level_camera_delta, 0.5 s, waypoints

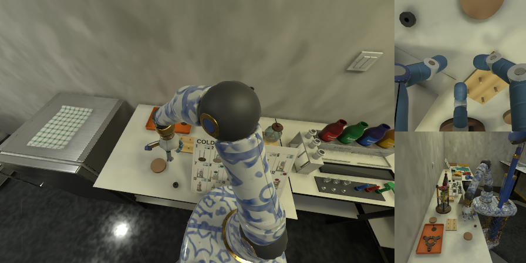R -120 635 347, 0 100 0, 3 0 100, 38, tips 0 -27 147, 24 13 147, -23 14 147. Base. Head 8 53. Camera 774, 0 80 60, 100 0 0

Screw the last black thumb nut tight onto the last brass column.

R511585393501427500501t500500500i500500500m500500500
